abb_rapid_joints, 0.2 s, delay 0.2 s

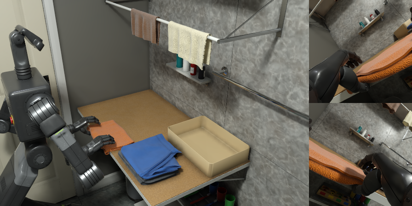R joints 23 29 -97 107 -72 -89 107, 338 -44 818, 81 9 -58, 59 -1 81, 57, tips 15 11 124, 21 83 125, 4 84 125, -13 84 121, -27 86 109. L joints -31 18 -23 113 -112 -30 117, 341 163 818, 81 -1 -59, -59 1 -81, 62, tips 15 -7 125, 21 -85 126, 4 -84 125, -12 -84 122, -26 -84 110. Torso joints 331. Base. Camera -149 -1363 1806, 46 76 -46, 85 -52 -1
T_ROB_R: MoveAbsJ [23.3,29.0,-97.3,106.8,-72.4,-88.6,107.4], vmax, fine, tool0;
T_ROB_R: g_MoveTo 57.4;
T_ROB_R: Set_thumb [15.1,11.0,124.3];
T_ROB_R: Set_index [21.3,82.7,125.3];
T_ROB_R: Set_middle [4.2,84.1,125.2];
T_ROB_R: Set_ring [-12.6,83.9,121.2];
T_ROB_R: Set_little [-27.4,85.7,109.4];
T_ROB_L: MoveAbsJ [-30.5,18.0,-22.7,113.1,-112.0,-30.2,117.3], vmax, fine, tool0;
T_ROB_L: g_MoveTo 62.1;
T_ROB_L: Set_thumb [14.9,-7.4,124.7];
T_ROB_L: Set_index [21.3,-85.1,125.8];
T_ROB_L: Set_middle [4.1,-83.9,125.2];
T_ROB_L: Set_ring [-12.3,-84.4,121.6];
T_ROB_L: Set_little [-26.4,-84.3,110.5];
Set_torso [331.2];
Set_base [0.0,0.0,0.0];

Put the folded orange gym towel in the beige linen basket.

T_ROB_R: MoveAbsJ [22.8,29.1,-97.5,107.3,-72.9,-89.0,107.0], vmax, fine, tool0;
T_ROB_R: g_MoveTo 44.7;
T_ROB_R: Set_thumb [15.2,17.4,124.3];
T_ROB_R: Set_index [21.3,76.5,125.2];
T_ROB_R: Set_middle [4.3,76.8,125.2];
T_ROB_R: Set_ring [-12.6,76.6,121.2];
T_ROB_R: Set_little [-27.5,80.1,109.3];
T_ROB_L: MoveAbsJ [-31.3,18.4,-22.9,113.7,-112.2,-30.7,117.4], vmax, fine, tool0;
T_ROB_L: g_MoveTo 52.5;
T_ROB_L: Set_thumb [14.9,-11.6,124.7];
T_ROB_L: Set_index [21.3,-80.4,125.8];
T_ROB_L: Set_middle [4.1,-76.6,125.2];
T_ROB_L: Set_ring [-12.3,-77.2,121.7];
T_ROB_L: Set_little [-27.0,-86.4,108.7];
